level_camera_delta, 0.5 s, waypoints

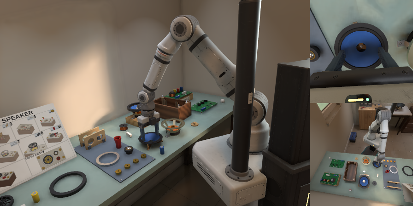R -67 544 1021, 0 100 0, 79 0 61, 78. Base. Camera 1394, -3 33 94, 100 8 0

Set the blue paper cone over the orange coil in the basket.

R512459510500503500503
